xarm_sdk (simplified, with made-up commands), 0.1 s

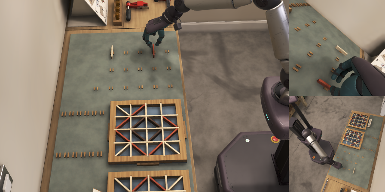R 596 -276 66, 3 0 -100, 100 -1 3, 13, tips 15 33 124, 24 60 125, 6 61 125, -10 40 66, -22 39 60. Base. Camera 658 1020 1254, -1 -64 -77, -100 3 -2
arm.set_servo_cartesian([596.3, -275.8, 66.3, 178.1, 0.3, 89.5])
arm.set_gripper_position(111)
arm.move_thumb(14.9, 32.8, 124.2)
arm.move_index(23.7, 60.2, 125.1)
arm.move_middle(6.2, 60.6, 125.4)
arm.move_ring(-10.3, 40.3, 66.4)
arm.move_little(-21.6, 38.9, 59.7)
base.move(0.0, 0.0, 0.0)

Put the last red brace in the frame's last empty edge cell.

arm.set_servo_cartesian([597.4, -276.1, 49.9, 178.1, 0.2, 89.5])
arm.move_thumb(15.5, 33.3, 124.3)
arm.move_middle(6.2, 60.4, 125.4)
arm.move_ring(-10.3, 40.4, 66.6)
arm.move_little(-21.7, 38.9, 59.3)
base.move(0.1, 0.2, 0.0)
